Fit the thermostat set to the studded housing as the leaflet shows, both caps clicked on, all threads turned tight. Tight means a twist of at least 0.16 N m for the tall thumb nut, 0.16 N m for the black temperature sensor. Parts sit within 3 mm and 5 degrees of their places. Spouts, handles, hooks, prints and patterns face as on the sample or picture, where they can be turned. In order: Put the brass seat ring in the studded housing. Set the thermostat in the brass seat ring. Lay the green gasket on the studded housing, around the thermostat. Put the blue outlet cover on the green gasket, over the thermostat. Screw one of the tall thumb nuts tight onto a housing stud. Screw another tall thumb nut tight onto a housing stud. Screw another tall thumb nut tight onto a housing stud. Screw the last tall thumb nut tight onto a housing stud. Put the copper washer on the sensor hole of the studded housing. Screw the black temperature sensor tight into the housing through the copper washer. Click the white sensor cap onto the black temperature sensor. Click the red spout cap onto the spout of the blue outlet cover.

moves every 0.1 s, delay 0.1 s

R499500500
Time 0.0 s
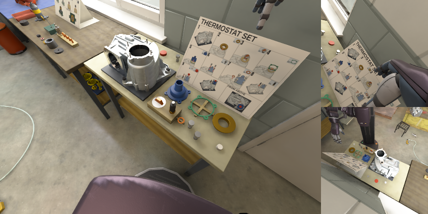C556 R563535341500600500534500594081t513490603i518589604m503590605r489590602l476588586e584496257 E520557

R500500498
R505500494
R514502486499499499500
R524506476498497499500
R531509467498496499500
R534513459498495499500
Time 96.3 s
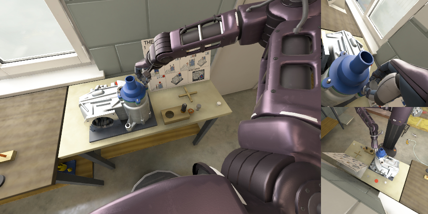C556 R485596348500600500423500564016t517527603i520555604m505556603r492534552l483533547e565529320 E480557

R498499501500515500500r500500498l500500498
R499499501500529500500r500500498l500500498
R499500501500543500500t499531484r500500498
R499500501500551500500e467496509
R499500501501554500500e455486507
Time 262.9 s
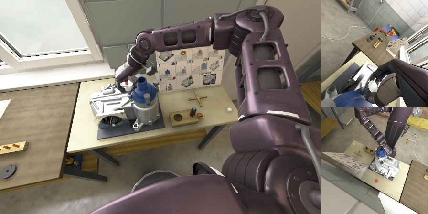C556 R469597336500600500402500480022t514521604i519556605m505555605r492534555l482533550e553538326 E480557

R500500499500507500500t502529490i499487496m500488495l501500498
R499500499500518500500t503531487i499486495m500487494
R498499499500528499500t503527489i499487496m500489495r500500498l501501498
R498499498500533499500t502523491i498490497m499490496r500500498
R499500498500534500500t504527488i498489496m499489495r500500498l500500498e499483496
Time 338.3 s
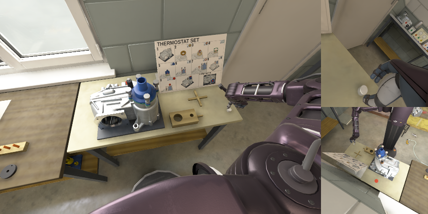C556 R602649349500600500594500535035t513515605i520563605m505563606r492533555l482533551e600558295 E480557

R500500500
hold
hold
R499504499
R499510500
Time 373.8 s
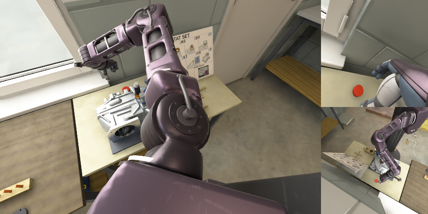C556 R438617378500600500513500599059t512504604i520575605m506574605r492534555l482533550e497545349 E424557

R509512511500508500500
R504504505
hold
R500499499
hold
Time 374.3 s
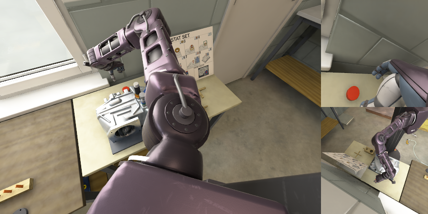C556 R442623384500600500525500597059t512504604i520575605m506574605r492534555l482533550e496547349 E424557

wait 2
R500504500501503500500
R501510501501507500500
R503519503500512500500
R504526504500515500500
R504531505500518500500
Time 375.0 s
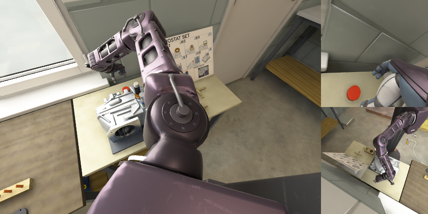C556 R443629386500600500536500593059t512504604i520575605m506574605r492534555l482533550e492549349 E424557

R504531505500519500500
R504531506500519501500
R504529505501517501500
R504522504501513500500
R502514502500509500500
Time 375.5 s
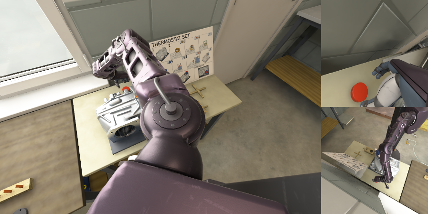C556 R445645389500600500563500577059t512504604i520575605m506574605r492534555l482533550e479559344 E424557

R501507501
hold
hold
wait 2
R501504498
R501511498
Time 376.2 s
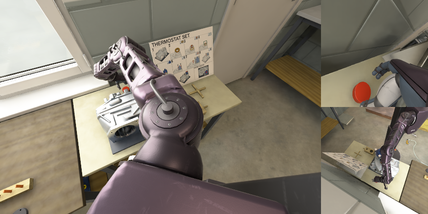C556 R445648390500600500568500574059t512504604i520575605m506574605r492534555l482533550e476563342 E424557

R501516499
R501518499
R501516499
R501513499
R500507499
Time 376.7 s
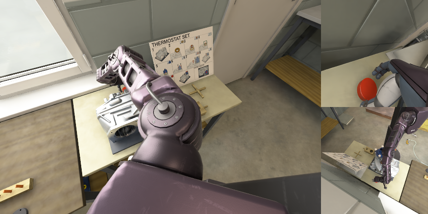C556 R446655389500600500568500574059t512504604i520575605m506574605r492534555l482533550e474570340 E424557

hold
hold
Rt500507500i500493500m500494500
Rt500503500i500498500m500499500
Rt500508500i500496500m500497500r500500499l500500499
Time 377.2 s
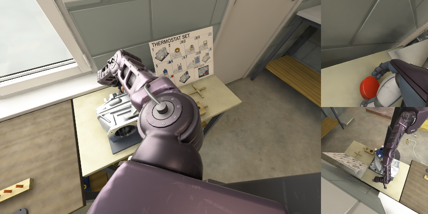C556 R446658389500600500568500574053t513506604i520572605m506572605r492534555l482533550e473572339 E424557

Rt500505500i500495500m500495500r500501500
Rt500505500m500495500r500501500
Rt500504500i500495500m500495500r500500501
Rt500504500i500495500m500495500l500500501
Rt500501500i500499500m500499500
Rt500506499i499498500m500498499r500500499l500500499
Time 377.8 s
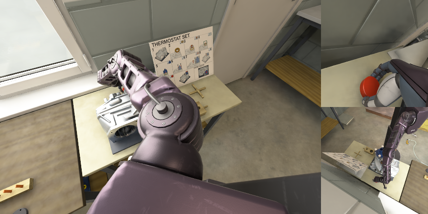C556 R446657389500600500568500574041t513512605i520566605m506566605r492534556l482533550e473572339 E424557

Rt501512499i499497500m500497499r500500497l500500498
Ri499495500m500495499
Rt501512498i500493499m500493499l501500498
Ri500492499r500500498l501500498
Rr500500498
Rt501512498r500500498l500500498
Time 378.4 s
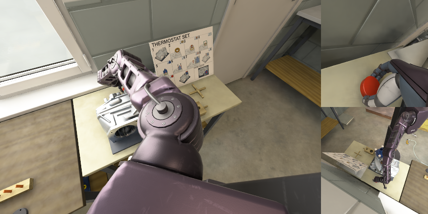C556 R446657389500600500568500574039t513514604i520565605m506566605r492534553l482533547e473572339 E424557

hold
R501496498i499494499r500500498l500500498
R500490498
R500480498500498500500
R499469498500495500500r500501498l500501498
R498462496500491500500
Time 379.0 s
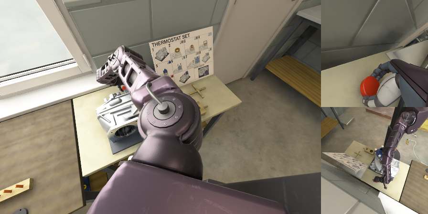C556 R445654389500600500567500574039t513513604i520565605m506565605r492534550l482533545e475568341 E424557

R498458493500486500500
R497458490500483500500
R496459489500481500500r500501499l500501500
R494461488500480499500
R492463486500480499500
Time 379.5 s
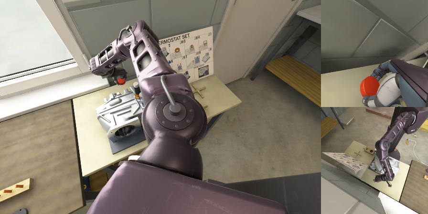C556 R444634386500600500547500588039t513513604i520565605m506565605r492535548l482535543e488553348 E424557

R491465483500481500500
R489467480500481500500
R486469477500480500500
R484472474500480500500
R483473472500480500500
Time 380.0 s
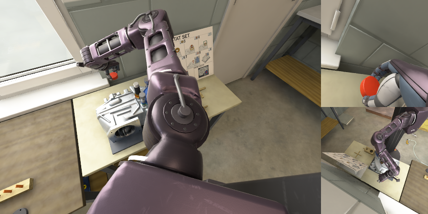C556 R438616377500600501513499599039t513513604i520565605m506565605r492535547l482535543e499548349 E424557

R483474471500480500500e503491499
R483474471500480500500e502491500
R482474470499480500500e499491499
R482475469499481500500
R481476467500480500500
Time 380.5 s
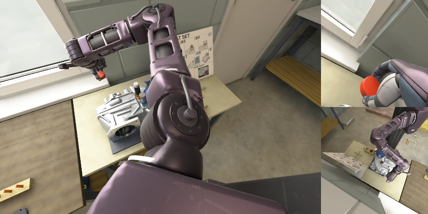C556 R429603363500600501478499597039t513513604i520565605m506565605r492535547l482535543e501544349 E424557

R482477463500480500500
R481478459500480500500
R481480455500481500500
R481483450500481500500e481484495
R481485447499482500500e476479492
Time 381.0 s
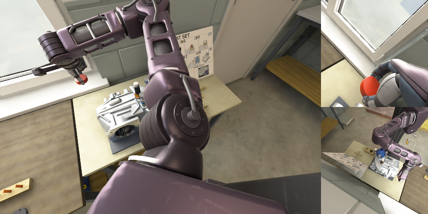C556 R420591344500600501445499584039t513513604i520565605m506565605r492535547l482535543e496539348 E424557

R481486446499482500500e473476489
R481487446500483500500e471479487
R481487446500483500500e470481485
R481486446499483500500e472476482
R482486446499482500500e472476479
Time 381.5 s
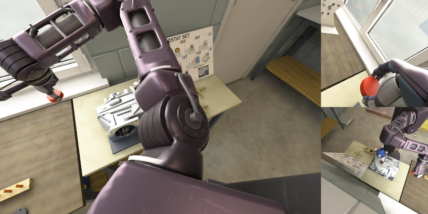C556 R410584317500600501422499563039t513513604i520565605m506565605r492535547l482535543e482528343 E424557

R482487446500482500500e471480478
R482487446500482500500e471486477
R482487448500483500500e473488477
R484488451499484500500e475491477
R487490461499488500500e481493481
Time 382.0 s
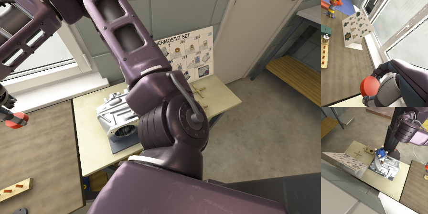C556 R400577290500600501406500535039t513513604i520565605m506565605r492535547l482535543e466518331 E424557

R491493473500491500500
R495496484500495501500
hold
hold
hold
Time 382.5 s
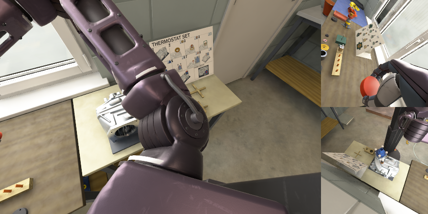C556 R396574278500600501402499522039t513513604i520565605m506565605r492535547l482535543e460516325 E424557

hold
B500500499
B498499493
B495497483
B490494470
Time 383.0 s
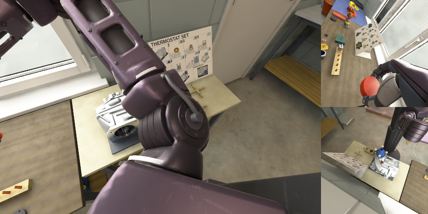C556 R396575278500600500403500522039t513513604i520565605m506565605r492535547l482535543e460516325 E424557

B486492457
B483490446
B481489437
B478488430
B476487425
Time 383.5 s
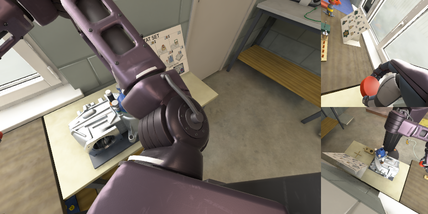C556 R396574278500600500403499522039t513513604i520565605m506565605r492535547l482535543e457516323 E424557

B476486423
B476486421
B476487423
B477488427
B479488433
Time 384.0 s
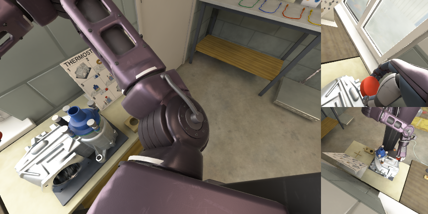C556 R396574278499600500403499522039t513513604i520565605m506565605r492535547l482535543e456516323 E424557

B481489441
B484491450
B488493461
B492495472
B495497485
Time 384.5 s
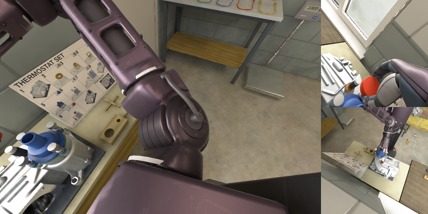C556 R395574278499600500403499522039t513513604i520565605m506565605r492535547l482535543e458516324 E424557

hold
hold
hold
hold
hold
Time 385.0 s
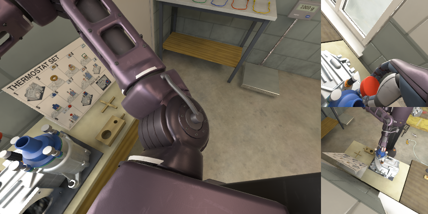C556 R396574278500600500403499522039t513513604i520565605m506565605r492535547l482535543e460516325 E424557

E502500
E516500
E543500
E578499
E609499
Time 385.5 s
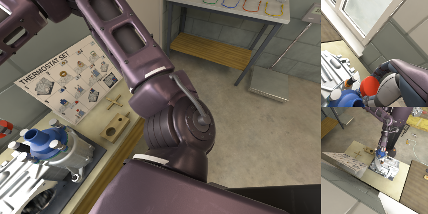C556 R400574288500600500405499532039t513513604i520565605m506565605r492535547l482535543e469516328 E430557

E632499
E642499
E640499
E624499
E596499
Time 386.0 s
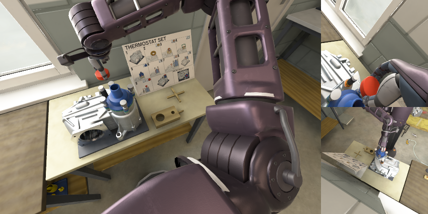C556 R459574339500600501447499585039t513513604i520565605m506565605r492535547l482535543e538516326 E469556

E560499
hold
hold
hold
hold
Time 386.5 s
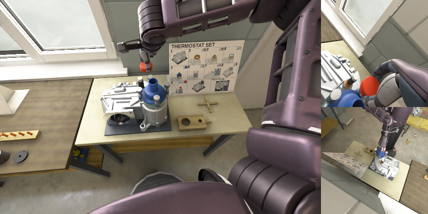C555 R489575346500600501472499596039t513513604i520565605m506565605r492535547l482535543e561516313 E485556

Rt500513498r499501499
hold
hold
R502503496500498500500
R505507493500496500500
R510514489500492500500
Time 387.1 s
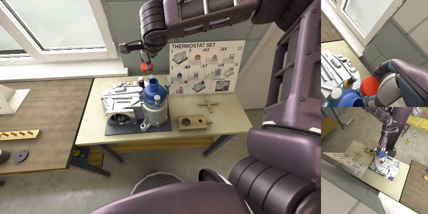C555 R490575346500600501470500596039t512514604i520565605m506566605r491536547l482535543e562516313 E485556

R514518486499490501500
R511518488499492501500
R506515492500495500500
R501509496
hold
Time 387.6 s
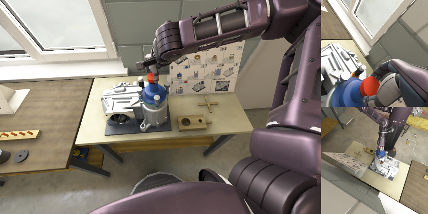C555 R494584341499600500459500591039t512514604i520565605m506566605r491536547l482535543e570522312 E485556

hold
hold
R499503499
R498506499
R498508499
R499507499501500500500
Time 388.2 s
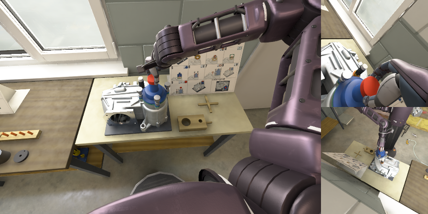C555 R494585341499600500459500591039t512514604i520565605m506566605r491536547l482535543e570523313 E485556

R500507499
R500506499t501509499i499495499m499495499
Rt500503500i500498500m500498500
R499501499t500499500i500501500m500501500
Rt500497500i500503500m501503500
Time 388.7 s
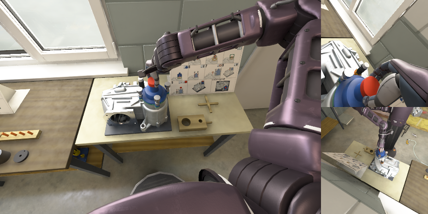C555 R495588341499600501459499591040t512513604i520566605m505566605r491536547l482535543e570525314 E485556

Rt500495500i500505500m500505500
Rt500496500
Rr500500501l500500501
Rr500498505l500498504
Rr500499504l500499503
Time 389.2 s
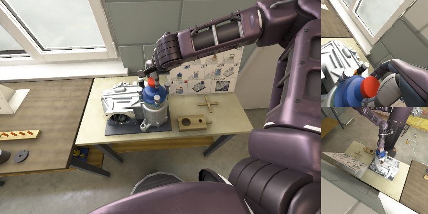C555 R494588341499600501459499591050t512508604i520571605m506571605r491536547l481535543e570525314 E485556

Rr500499506l501498504
R499499499l500500502
R499495499r500499504
R500491499r500500502l500500501
R500490499499500499500r500500501l501500501e501491496
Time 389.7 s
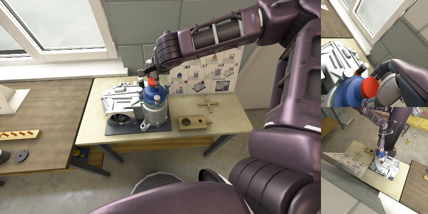C555 R494587341499600501459499591050t512508604i520571605m506571605r491534555l481534548e570525313 E485556

R500490499
R499493499l501500501
hold
hold
Rt500506500i500494500m500494500l500499501
Rt500502500i500499500m500498500
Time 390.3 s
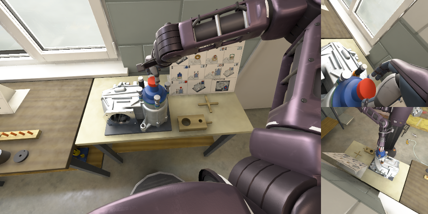C555 R495584341500600500459500591050t512508604i520571605m506571605r491534555l482533549e570522312 E485556

Rt501507500i499497500m500497500r500500499l500499500
Rt500504500i500495500m500495500r500500501
Rt500504500i500495500
Rt500504500i500495500m500495500r500500501l500501501
Rt500504500i500495500m500495500
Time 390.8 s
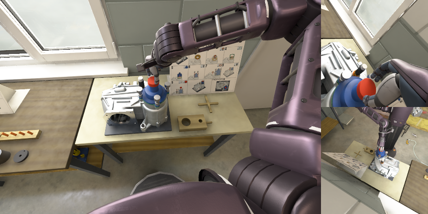C555 R495584341500600500459500591037t513514604i520564605m506564605r491534556l482532550e570522312 E485556

Rt500504500
Rt500501500i500499500m500498500
Rt500506499i500497499m500496499r500500498l501500499
Rt500502500i500499500m500498500r500500499
Rt500506499i500496500m500497499r500500499
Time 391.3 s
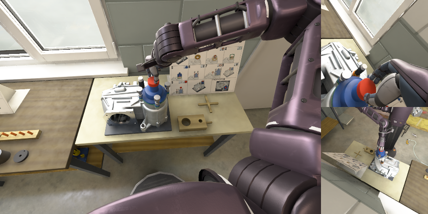C555 R495584341500600500459500591027t513519604i520559605m505559605r491534556l482533550e570522312 E485556

Rt500499500i500501500m500502500r500500501
Ri500501500m500502500l500500501
hold
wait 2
R499502499
R499506499
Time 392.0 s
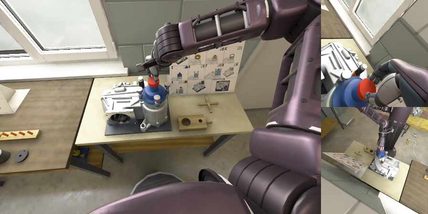C555 R495584341500600500459500591026t513520604i520559605m506559605r491534556l482533550e570522312 E485556

R499508499
R500509499
R500512499
R500513499t500500501
R500513499m500500501
